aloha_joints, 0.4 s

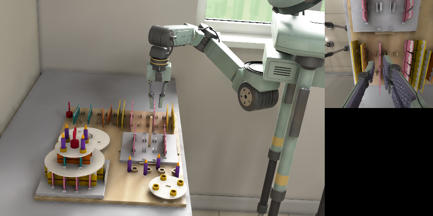R joints 52 106 -66 122 -64 100 -26, 582 81 912, 0 0 -100, 98 20 0, 18. Torso joints 544. Camera 336 1499 1570, 14 -89 -43, -98 -19 7
[0.912, 1.848, -1.158, 2.121, -1.111, 1.754, -0.456, 0.15, 0.544]

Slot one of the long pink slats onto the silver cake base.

[0.942, 1.839, -1.164, 2.116, -1.127, 1.761, -0.495, 0.15, 0.545]
